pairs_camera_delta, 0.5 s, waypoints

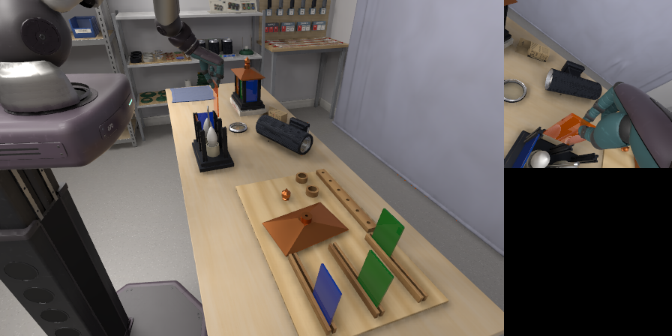R -132 -295 977, 6 82 57, 97 -19 17, 0, tips 15 40 124, 16 55 126, 6 45 64, -10 42 58, -21 41 52. Base. Camera 578, 1 -83 -56

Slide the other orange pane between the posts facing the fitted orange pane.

position x=-1 y=+9 z=+7 rotation rx=-1.7 ry=+1.3 rz=-0.3 thumb thumb_x=+1 thumb_y=+8 thumb_z=-2 index index_x=+1 index_y=-8 index_z=-2 middle middle_x=+0 middle_y=+0 middle_z=+0 ring ring_x=-1 ring_y=+1 ring_z=-1 little little_x=+0 little_y=+0 little_z=+0 | base forward=+0 left=+0 turn_left=+0.0
